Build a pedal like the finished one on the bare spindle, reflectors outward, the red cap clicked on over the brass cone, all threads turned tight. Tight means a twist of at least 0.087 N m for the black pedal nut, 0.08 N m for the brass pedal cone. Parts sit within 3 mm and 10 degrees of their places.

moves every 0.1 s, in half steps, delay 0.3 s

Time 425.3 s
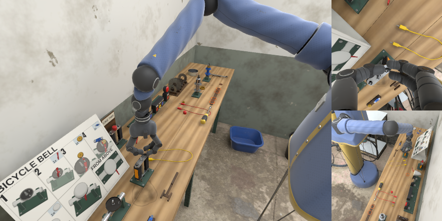C533 R478659406500600500592500540004t500485659i515509658m485515661e540511473

R508500503500598500500t500505495i500498498m500495496
R508498500500598500500t500507495m500494496e501540524
R508498498500596500500i500497499m500494497e501536520
R508498496500590500500t500505497m500495498e501536520
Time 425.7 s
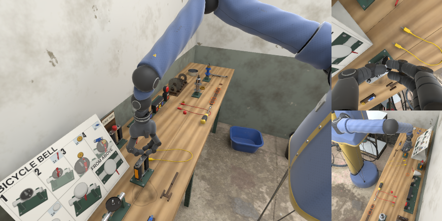C533 R478659406500600500594500534000t500488660i515508660m485512661e540511474

R506498496500556500500t500502499i500501500m500498499e499528510
R502498498502512500500t500499500m500501500
R498498498502464500500t500497500i500504501m500502500
R496498498500426500500t500496500i500505501m500503500
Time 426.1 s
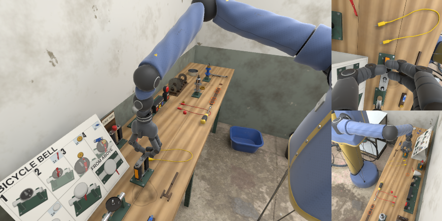C533 R480659407500600500596500471000t500488659i515505658m485513661e541519480

R494496496500408500500i500506501m500501500e494468474
R494498496500402500500i500505501
R494498494500402500500t500506499i500497501m500494499
R496498494500408500500t500506500i500496501e494468470
